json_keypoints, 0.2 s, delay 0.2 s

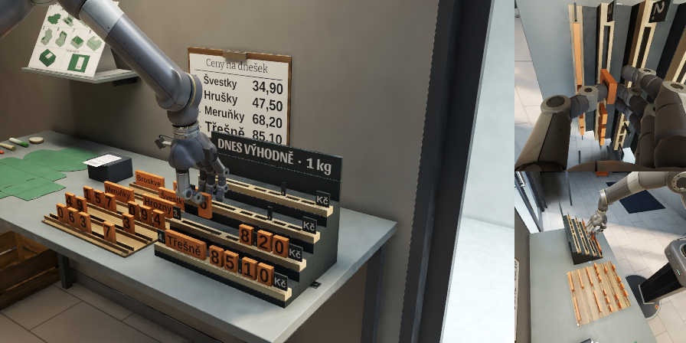R 587 -308 1029, 20 6 -98, 95 24 20, 8, tips 0 -1 170, 30 39 178, 0 30 179, -30 37 178. Camera -56 -1275 1517, 61 71 -34, 76 -65 0
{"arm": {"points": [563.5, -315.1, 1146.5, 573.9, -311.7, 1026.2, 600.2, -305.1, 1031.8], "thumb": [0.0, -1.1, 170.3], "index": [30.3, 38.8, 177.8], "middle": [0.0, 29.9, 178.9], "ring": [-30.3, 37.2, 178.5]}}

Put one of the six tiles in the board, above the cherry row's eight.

{"arm": {"points": [589.6, -382.0, 1132.1, 605.9, -377.7, 1012.9, 624.9, -372.9, 1017.3], "thumb": [0.0, 0.3, 169.2], "index": [30.3, 38.3, 178.4], "middle": [0.0, 25.6, 177.9], "ring": [-30.3, 36.9, 178.4]}}
